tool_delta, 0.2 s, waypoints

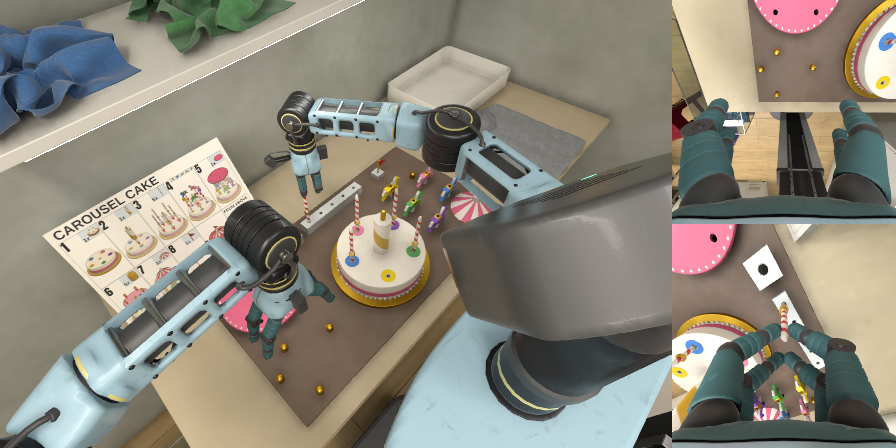R -104 646 621, 0 100 0, -25 0 97, 4, tips 18 -9 131, 19 11 131, -19 7 131, -19 -7 131. L -103 545 238, 0 100 0, 72 0 69, 112, tips 19 66 131, 19 -66 131, -19 -66 131, -19 66 131. Base. Camera 1664, -5 79 61, 100 6 0

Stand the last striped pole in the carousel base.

R499498468500500500496t500510495i500484492m500486492r500514492 L500500500 B500500500
